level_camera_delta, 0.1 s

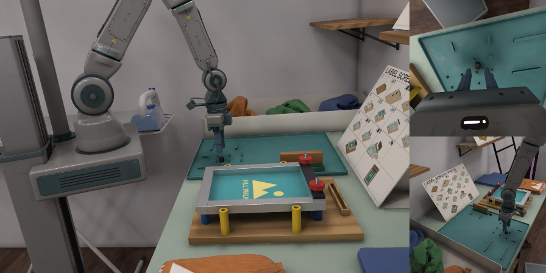R 11 399 1074, 0 100 -1, 23 1 97, 30. Base. Camera 1256, -3 32 95, 99 10 0

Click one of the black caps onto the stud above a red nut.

R500518500501500501500 B500500500
